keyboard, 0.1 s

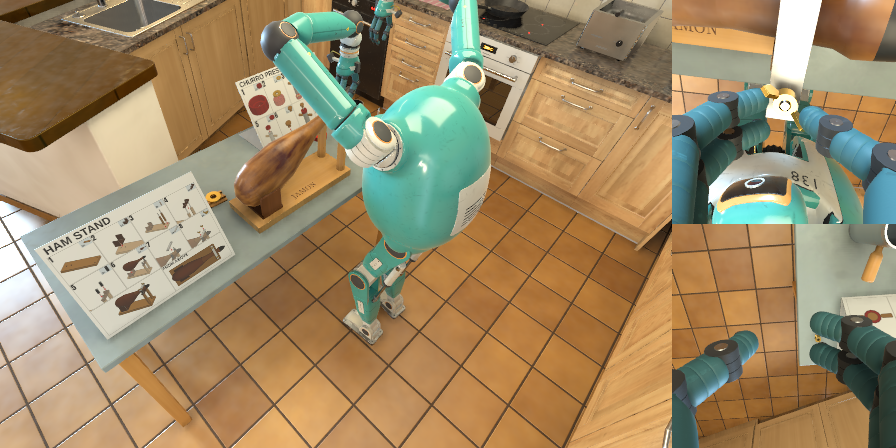R 213 647 1608, -4 100 0, -71 -2 -71, 34, tips 0 -26 145, 12 25 147, -12 25 147. L 66 667 1161, 1 100 -1, 65 0 76, 19, tips 0 19 145, 12 -18 147, -12 -17 146. Base. Camera 1788, 3 75 66, 100 -5 0

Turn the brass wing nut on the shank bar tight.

L> a1 s1 e12 x1
